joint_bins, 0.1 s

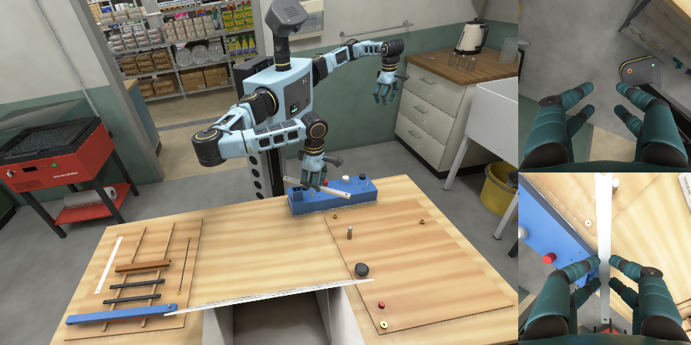R joints 102 82 -98 132 -87 92 -46, 354 -293 184, 0 -1 -100, 9 -100 1, 10, tips 19 -13 130, 19 13 131, -19 13 131, -19 -13 131. L joints 102 87 -88 126 -81 101 -66, 362 340 234, 0 0 -100, -26 -96 0, 29, tips 19 23 131, 19 -23 131, -19 -22 131, -19 22 131. Torso joints 716. Base. Camera 700 -891 770, -57 57 -60, 77 62 -14

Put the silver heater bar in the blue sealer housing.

127 110 128 123 130 124 119 0 128 128 128 128 128 128 128 128 128 128 128 128 128 128 128 128 128 128 128 67 128 128 128 128 128 128 128 128 128 128 128 128 128 128 128 128
